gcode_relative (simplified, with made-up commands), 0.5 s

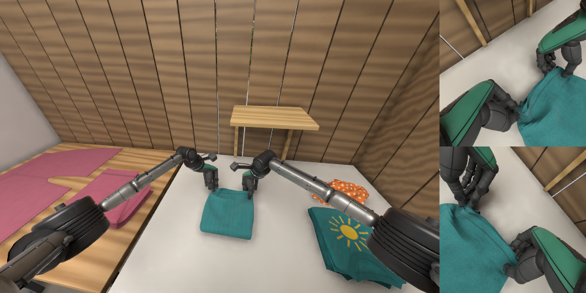R 579 -36 819, -31 -4 -95, 91 29 -30, 21, tips 15 28 124, 21 63 125, 4 64 125, -12 62 122, -28 66 109. L 581 113 831, -35 -24 -91, -91 33 26, 0, tips 15 -38 124, 22 -51 126, 5 -47 123, -13 -47 122, -28 -49 109. Base. Camera 135 14 1342, 83 13 -54, 15 -99 -1

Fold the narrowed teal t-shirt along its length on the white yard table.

T1 G91 G1 X-4.0 Y-0.6 Z-1.2 A-0.2 B3.4 C0.1 S7.1
T1 M100 (thumb) 0.3 5.8 0.3
T1 M100 (index) -0.2 -7.5 0.0
T1 M100 (middle) 0.0 -6.2 0.5
T1 M100 (ring) 0.0 -9.4 -0.8
T1 M100 (little) -0.2 -6.2 0.0
